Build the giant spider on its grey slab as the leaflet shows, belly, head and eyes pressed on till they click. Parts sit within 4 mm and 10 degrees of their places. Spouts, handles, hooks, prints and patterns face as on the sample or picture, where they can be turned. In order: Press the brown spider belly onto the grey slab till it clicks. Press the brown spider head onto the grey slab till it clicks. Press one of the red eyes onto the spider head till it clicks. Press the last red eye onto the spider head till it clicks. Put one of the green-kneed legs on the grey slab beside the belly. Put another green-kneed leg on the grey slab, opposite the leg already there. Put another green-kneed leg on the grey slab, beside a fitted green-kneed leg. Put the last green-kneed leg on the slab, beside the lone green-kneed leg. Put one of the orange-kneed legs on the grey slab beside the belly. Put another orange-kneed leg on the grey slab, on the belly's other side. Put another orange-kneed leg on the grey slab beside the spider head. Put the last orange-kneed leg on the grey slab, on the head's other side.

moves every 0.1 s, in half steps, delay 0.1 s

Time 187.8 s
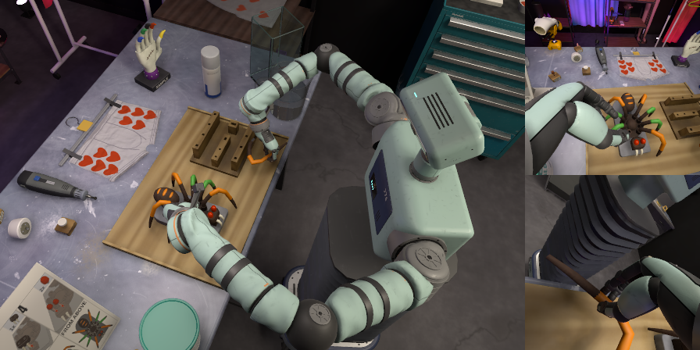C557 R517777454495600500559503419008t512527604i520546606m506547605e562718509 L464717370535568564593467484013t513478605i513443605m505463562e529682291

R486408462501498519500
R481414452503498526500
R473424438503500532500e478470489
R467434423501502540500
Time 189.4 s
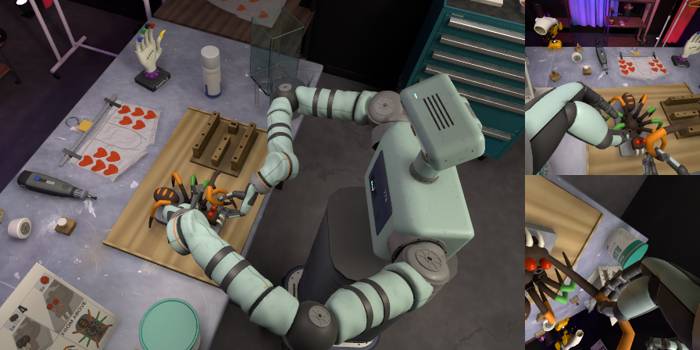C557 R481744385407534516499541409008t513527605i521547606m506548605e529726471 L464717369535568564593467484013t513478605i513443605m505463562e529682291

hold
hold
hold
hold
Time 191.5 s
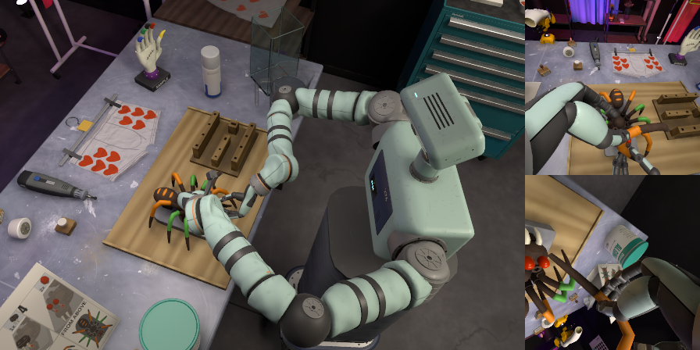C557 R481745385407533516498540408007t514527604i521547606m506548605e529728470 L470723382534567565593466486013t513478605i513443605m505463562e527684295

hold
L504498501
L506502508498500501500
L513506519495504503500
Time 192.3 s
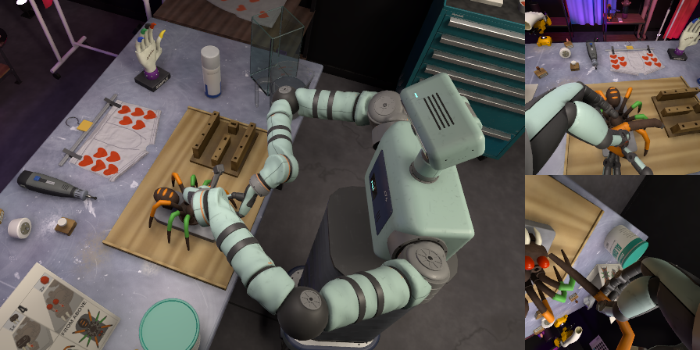C557 R481745385407533516498540408007t514527604i521547606m506548605e529728470 L473727388534571562594468485013t513478605i513443605m505463562e526683298

Rt501511496 L511510512t500494500i500505500
Lt500494500i501506500
L504498501t500495500i501506500
Lt500497499i500503499
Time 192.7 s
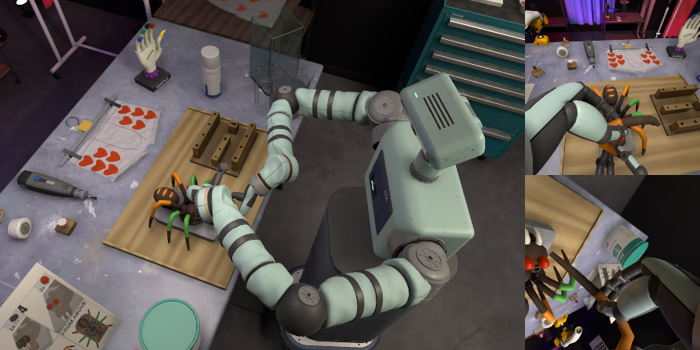C557 R481745385407533516498540408007t514527604i521547606m506547605e529728470 L474729390534572561594468485004t513472605i513449606m505463562e525683299

Lt501493497i501507497m500500498
Lm500500497
Lt500490497i501508497
Li501508498m500500497
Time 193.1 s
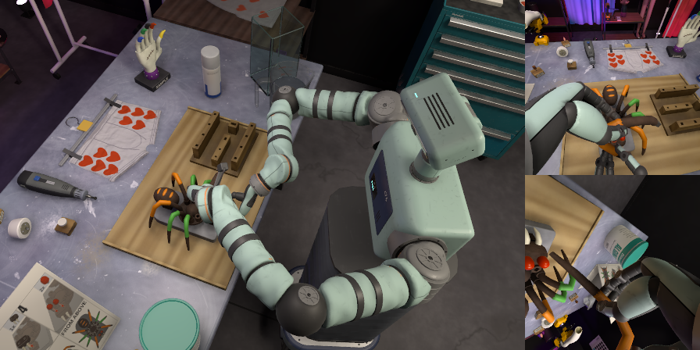C557 R481745385407533516498540408008t514527604i521547606m506547605e529728470 L474729390534572561594468485003t513472605i513450605m505463560e525683299

hold
hold
L502498501t501492498m500500497
hold
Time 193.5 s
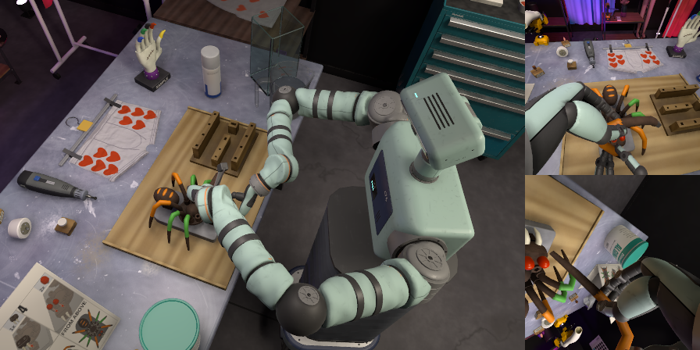C557 R481745385407533516498540408007t514527604i521547606m506547605e529728470 L474729390534572561594468485003t513471605i513449606m505463558e525683299

hold
Rt500509498i498495498m499497499 L504498501m500500498
Rt500503499i499498499m500499499
Rt500499500i500501500m500501500
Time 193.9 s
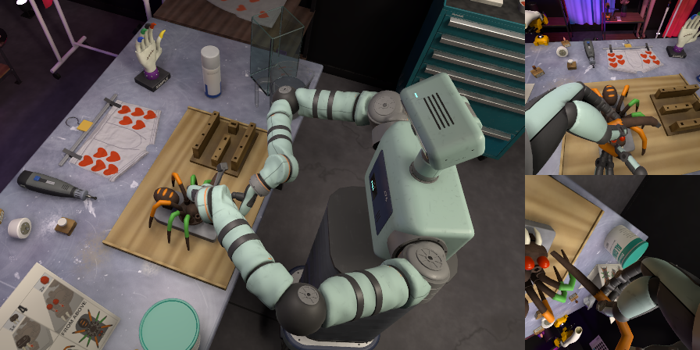C557 R481745385407533516498540408008t514527604i521548606m505548605e529728470 L474729390534572561594468485003t513471605i513450606m505463555e525683299

Rt500499500
Rt500498500i500501500m500502500 L502498501
Rt500498500i500502500m500502500
Rt500494500i500507499m500507500
Rt499489500i499514499m500512500
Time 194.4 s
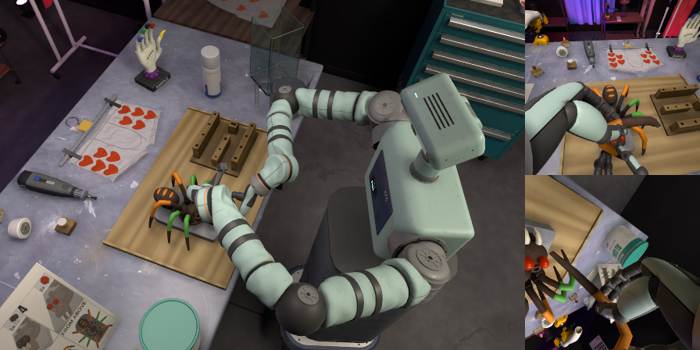C557 R481745385407533516498540408013t514524604i521550606m506550605e529728470 L474729390534572561594468485003t513471605i513450606m505463554e525683300

Rm500512500
Rt499495500
Rt500499500m500503500
hold
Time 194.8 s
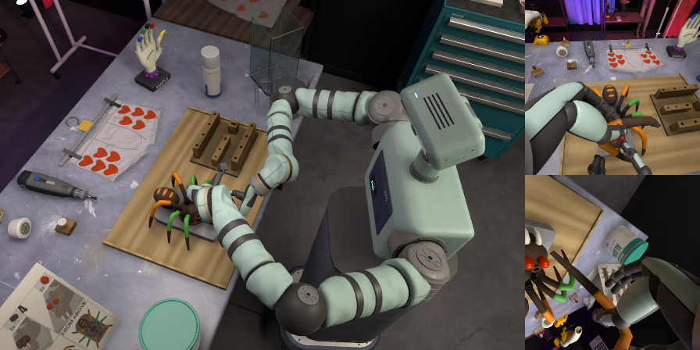C557 R481745385407533516498540408036t513515604i520563606m506563605e529728470 L474729390534572561594468485003t513471605i513450606m505463554e525683300

hold
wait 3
R506496500
R528488496
R549482498501504496500
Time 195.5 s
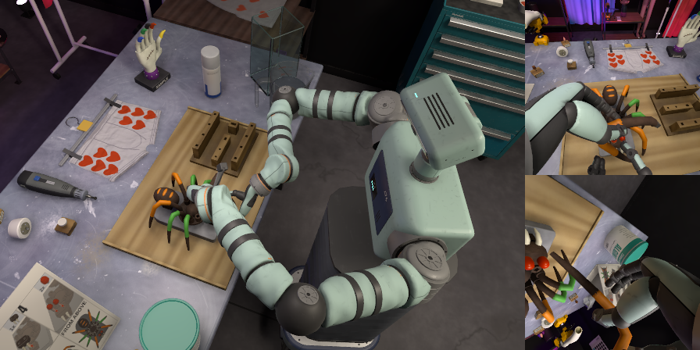C557 R482744385407533516498540408035t513515604i520564606m506563605e529728470 L474729390534572561594468485003t513471605i513450606m505463554e525683300

R549484519503518484500
R537492543503532470500
R523500555499538462500
R511502560493542460500
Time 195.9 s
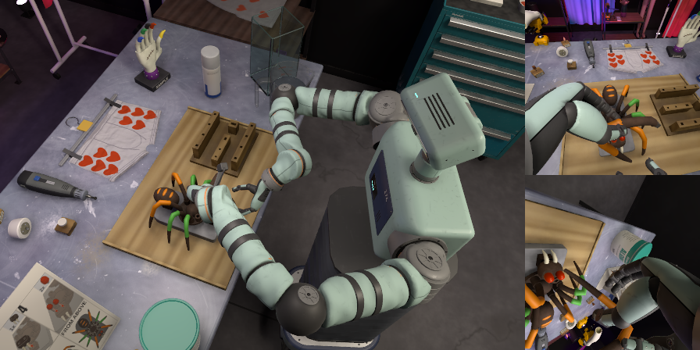C557 R491743390414543528492542410035t513515604i520564606m506563605e528725469 L474729390534572561594468485003t513471605i513450606m505463554e525683300

R506504562487544461500
R506504562482542463500
R505504560478542468500
R507504559475544474500
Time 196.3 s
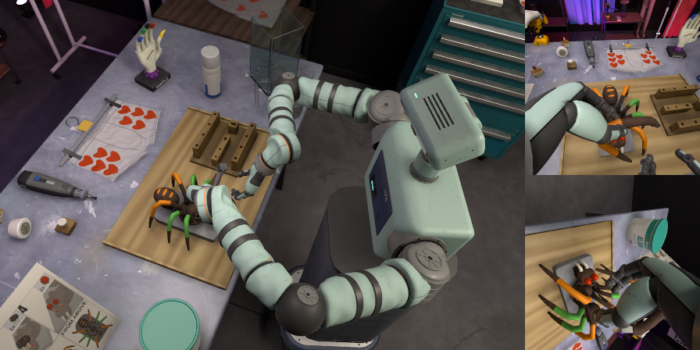C557 R493745405447571546473537411035t513515604i520564606m506563605e529719475 L474729390534572561594468485003t513471605i513450606m505463554e525683300

R507504559470544476500
R505504558467544479500
R506504556467544486500
R507506554466544490500
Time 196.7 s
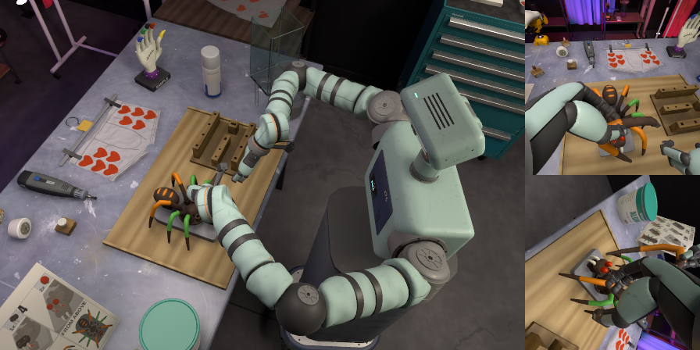C557 R495747417473587541452525416035t513515604i520564606m506563605e536718487 L474729390534572561594468485003t513471605i513450606m505463554e525683300

R507506554464544493500
R507504552467542498500
R509502540475534501500
R507502525483522501500
